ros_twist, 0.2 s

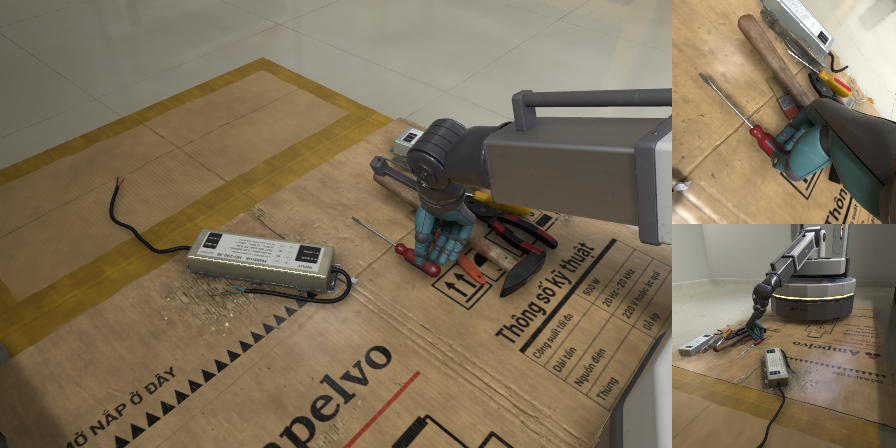R 633 -93 35, -5 33 -94, 15 -93 -33, 13, tips 15 32 122, 21 62 122, 4 59 122, -13 55 119, -27 57 107. Camera 325 434 655, 51 -53 -68, -72 -69 0

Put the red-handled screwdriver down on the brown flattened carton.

twist: {linear: {x: 0.001, y: -0.009, z: -0.002}, angular: {x: 0.46, y: 0.08, z: 0.00}}
gripper: {position: 0.000}
thumb: {thumb_x: 0.000, thumb_y: 0.000, thumb_z: 0.000}
index: {index_x: 0.000, index_y: 0.000, index_z: 0.000}
middle: {middle_x: 0.000, middle_y: 0.000, middle_z: 0.000}
ring: {ring_x: 0.000, ring_y: 0.000, ring_z: 0.000}
little: {little_x: 0.000, little_y: 0.000, little_z: 0.000}
